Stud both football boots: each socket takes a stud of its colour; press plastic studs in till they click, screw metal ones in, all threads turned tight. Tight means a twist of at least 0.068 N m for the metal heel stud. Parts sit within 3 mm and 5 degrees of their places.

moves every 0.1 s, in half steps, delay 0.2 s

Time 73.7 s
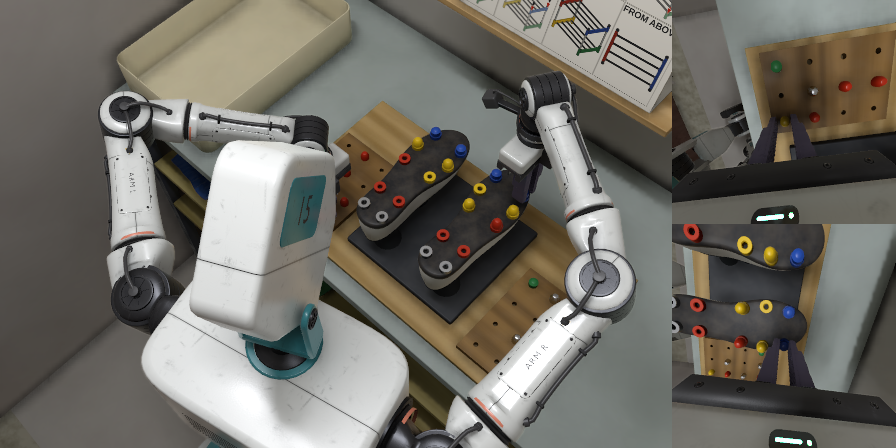C559 R559794439500600501571499570016e567735365 L467830452500600500571500570025e394746452

R501502498
R503500499
R500496500
R500494500
hold
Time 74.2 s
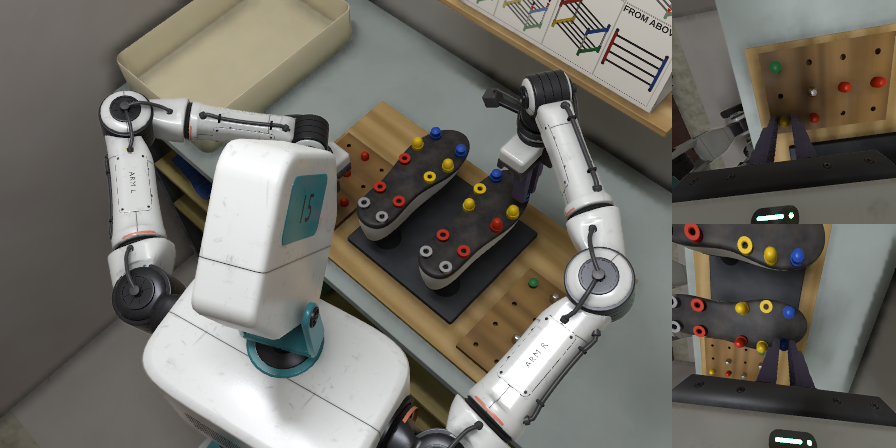C559 R559794439500600500571500570016e567735365 L467830452500600500571500570025e394746452

hold
R501494498500500500510 L500500500500500500475
R503494499500500500509
hold
R498498499
L500502500
hold
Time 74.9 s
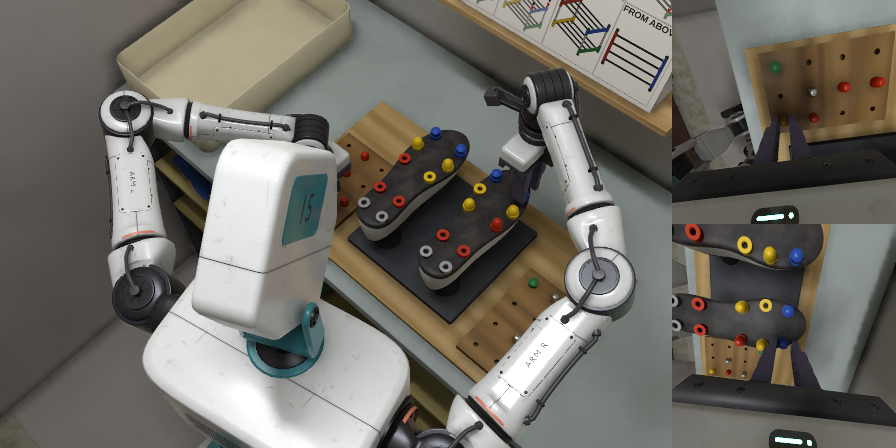C559 R559793439500600501571500570025e567735365 L467829452500600500571500570016e394745452

R500498500 L500498500
R500490500 L500492500
R499476497 L500480500
R500464493 L500468500
R498462476 L500456500e496476495
